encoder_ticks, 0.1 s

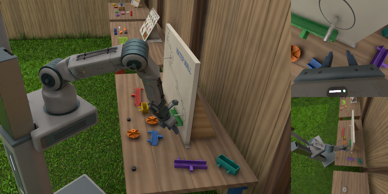R joints 64 64 29 111 28 -18 103, 508 -315 89, 46 -15 -87, -14 -99 9, 44. Torso joints 606. Base. Camera -401 -986 967, 61 60 -52, 71 -71 2
2772,2778,2378,3310,2362,1839,3219,44,606,0,0,2048

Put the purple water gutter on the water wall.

2861,2797,2375,3236,2253,2008,3130,44,606,0,0,2048
